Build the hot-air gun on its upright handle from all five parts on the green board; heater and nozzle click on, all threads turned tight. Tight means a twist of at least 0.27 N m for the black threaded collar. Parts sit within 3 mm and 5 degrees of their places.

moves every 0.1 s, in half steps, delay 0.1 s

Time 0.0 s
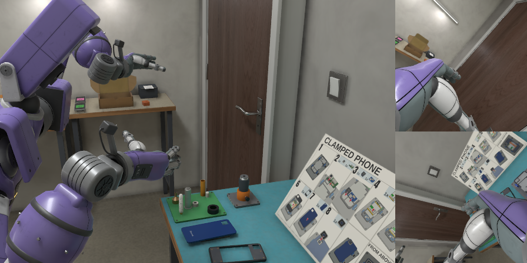C520 R474574442489498599591540511096t515488623i521606624m504606625r487607622e410620364 L465550560590522539537510408096t515512623i521394624m504394625r487393622e391516569

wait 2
B501503499
B501506498
B502509497
B503512496
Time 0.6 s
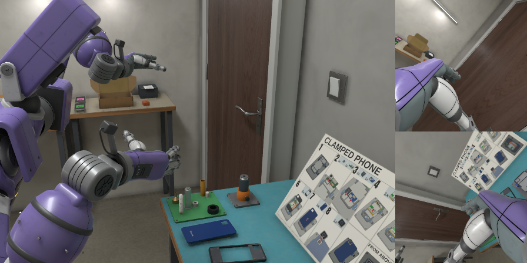C520 R474574443490498599591540510096t515488623i521606624m504606625r487607622e410620365 L466550561590522538537510408096t515512623i521394624m504394625r487393622e391516570

B503515496
B504517495
B504519494
B505522493
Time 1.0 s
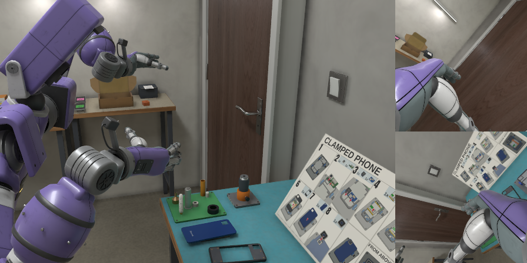C520 R474574448491498600591540509096t515488623i521606624m504606625r487607622e410620371 L468550566590522537536510407096t515512623i521394624m504394625r487393622e393516576

B506525492
B507527491
B507529491
B507531490
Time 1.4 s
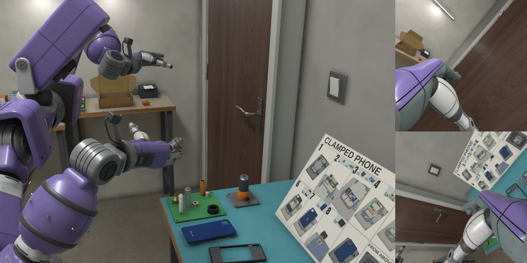C520 R475574457493498600591540507096t515488623i521606624m504606625r487607622e408620380 L471550575591522535533510406096t515512623i521394624m504394625r487393622e397516586

B507532490
B507534489
B508536489
B509537488
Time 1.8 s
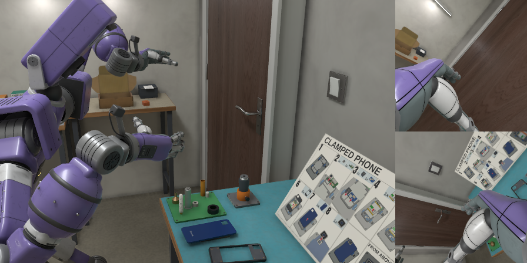C520 R475574467496498600592540504096t515488623i521606624m504606625r487607622e407620393 L476550585592522532531510405096t515512623i521394624m504394625r487393622e401516599

B509539488
B509539488
B509540488
B510541487
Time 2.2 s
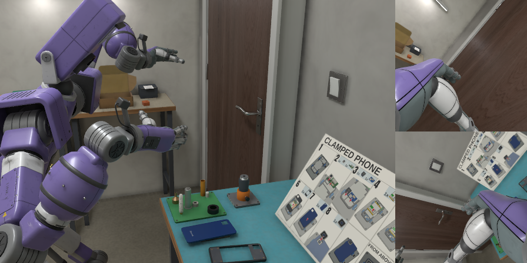C520 R477574480500498600592540501096t515488623i521606624m504606625r487607622e406620408 L481550598593522529527510404096t515512623i521394624m504394625r487393622e407516614

B510541487
B510540487
B510541487
B509540487
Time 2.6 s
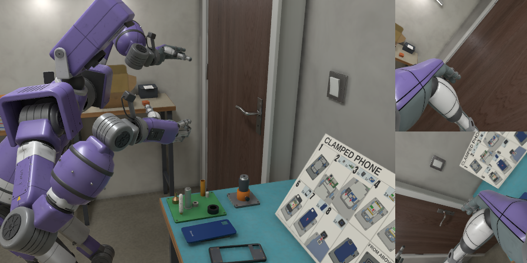C520 R479574494504498600592540497096t515488623i521606624m504606625r487607622e405620424 L488550611594522525523510403096t515512623i521394624m504394625r487393622e415516630

B509540487
B509539488
B509538488
B508536488
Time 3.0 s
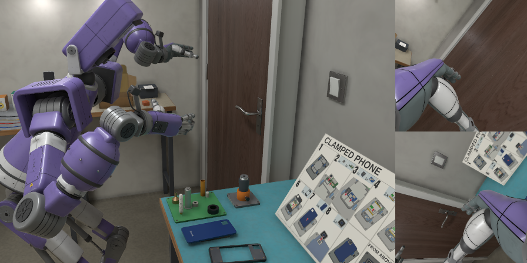C520 R482574507508498600591540494096t515488623i521606624m504606625r487607622e405620440 L495550624595522522520510403096t515512623i521394624m504394625r487393622e423516645

B508535489
B508534490
B508532490
B507530490
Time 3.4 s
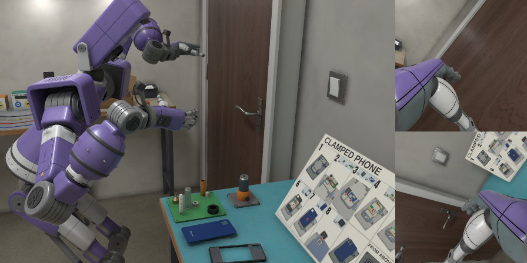C520 R485574518511498599591540491096t515488623i521606624m504606625r487607622e406620454 L502550635596522519517510402096t515512623i521394624m504394625r487393622e430516658

B506528491
B506525492
B506524492
B505521493
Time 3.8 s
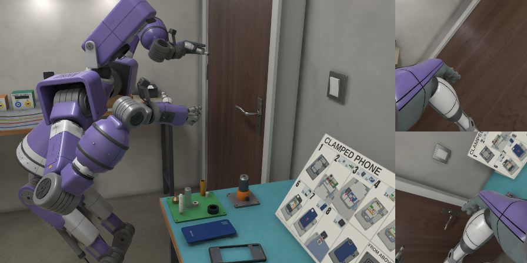C520 R487574527513498599591540488096t515488623i521606624m504606625r487607622e407620465 L507550643596522516514510402096t515512623i521394624m504394625r487393622e436516669

B504519494
B503516496
B503513496
B502510497
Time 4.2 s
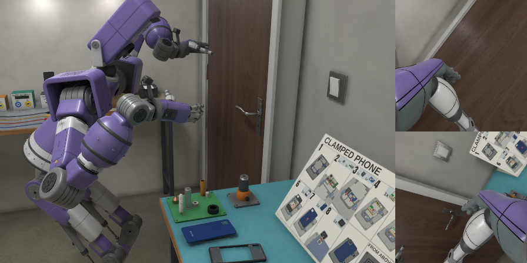C520 R489574533515498599591540487096t515488623i521606624m504606625r487607622e408620473 L511550649597522514512510401096t515512623i521394624m504394625r487393622e441516676

B502507497
B501504499
hold
hold
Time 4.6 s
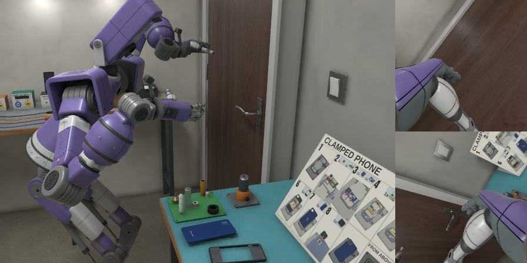C520 R489574535516498599591540486096t515488623i521606624m504606625r487607622e408620476 L512550650597522514512510401096t515512623i521394624m504394625r487393622e443516679

hold
Rm500498500
Ri498500500m500481499r500489501
Ri496500500m500456485r500458494
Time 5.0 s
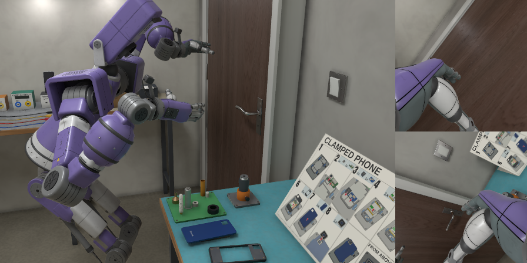C520 R489574534516498599591540486096t515488623i521606624m504605625r487606622e408620476 L512550650597522514512510401096t515512623i521394624m504394625r487393622e443516679

Ri495500500m502444462r502436467
Rm502458456r503448447
Ri498500500m502481468r502476456
Rr501496478
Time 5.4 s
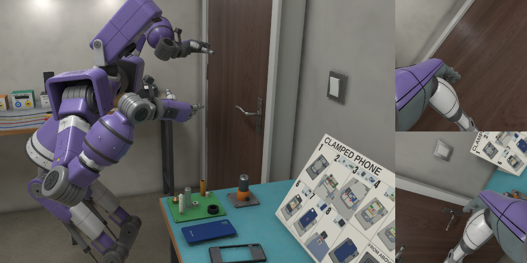C520 R489574534516498599591540486072t515488623i516604624m506545586r490540581e408620476 L512550650597522514512510401096t515512623i521394624m504394625r487393622e443516679

Rm500499493r500499493
Ri499499500m500500495r500500495
R498508493496502500500t500506501i499494501r500501496
R498518484487504501500t500511501i500489501
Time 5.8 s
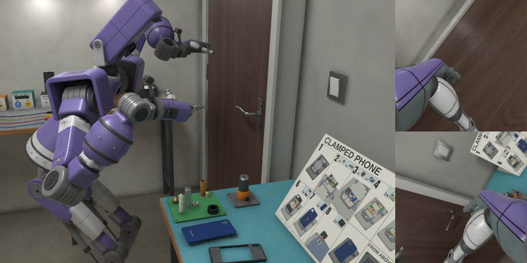C520 R489574534516498599591540486071t515488623i515604624m506544575r490539567e408620476 L512550650597522514512510401096t515512623i521394624m504394625r487393622e443516679

R495530473478508502500t500512501i500486501
R493542463471510504500t500513500i500487500
R493548457467510502500t500513500i500487500
R493548457464510504500t500513500i500488500
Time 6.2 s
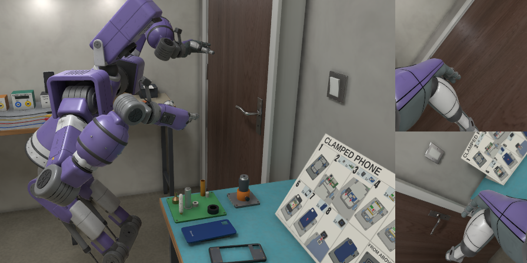C520 R488582528521516596589538474048t515503624i515588625m506544574r490540566e404619475 L512550650597522514512510401096t515512623i521394624m504394625r487393622e443516679

R493550457464512504500t500513500i500487500
R494550459464512504500t500512500i500488500
R494550459464512504500t500510500i500488500
R493550457463512503500t500509500i500495500
